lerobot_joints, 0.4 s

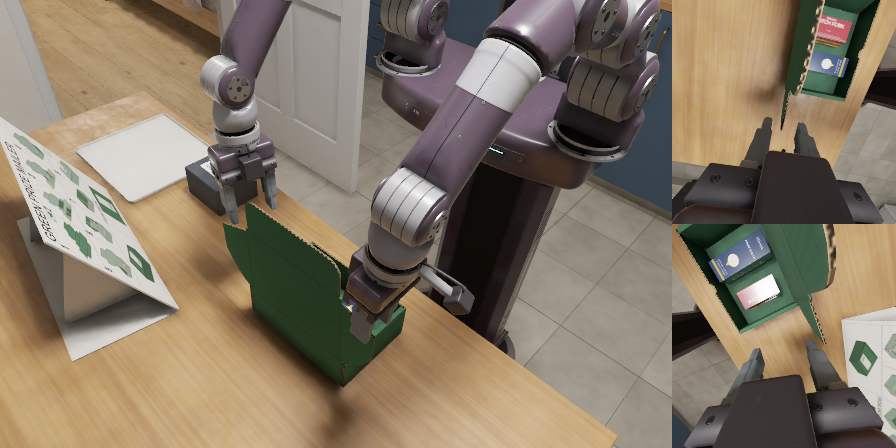R joints 2 31 26 84 12 39 -86, 497 -173 1018, 1 13 -99, 96 -26 -2, 61. L joints -2 43 13 75 10 49 -94, 548 138 1041, 0 -13 -99, -100 -1 1, 34. Torso joints 815. Base. Camera 906 386 1617, -55 -49 -68, -69 73 3
{"right_j1.pos": 1.6, "right_j2.pos": 31.2, "right_j3.pos": 26.1, "right_j4.pos": 83.8, "right_j5.pos": 11.9, "right_j6.pos": 39.0, "right_j7.pos": -85.5, "right_grip.pos": 65, "left_j1.pos": -2.4, "left_j2.pos": 42.8, "left_j3.pos": 13.2, "left_j4.pos": 74.9, "left_j5.pos": 10.2, "left_j6.pos": 49.3, "left_j7.pos": -93.7, "left_grip.pos": 36, "t1.pos": 814.7, "forward.pos": 0.0, "left.pos": 0.0, "turn_left.pos": 0.0}

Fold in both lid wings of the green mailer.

{"right_j1.pos": 2.7, "right_j2.pos": 40.9, "right_j3.pos": 18.9, "right_j4.pos": 69.6, "right_j5.pos": 10.2, "right_j6.pos": 51.8, "right_j7.pos": -99.0, "right_grip.pos": 38, "left_j1.pos": -2.3, "left_j2.pos": 42.6, "left_j3.pos": 13.3, "left_j4.pos": 75.1, "left_j5.pos": 10.4, "left_j6.pos": 49.2, "left_j7.pos": -93.9, "left_grip.pos": 36, "t1.pos": 814.7, "forward.pos": -0.1, "left.pos": -0.1, "turn_left.pos": 0.0}
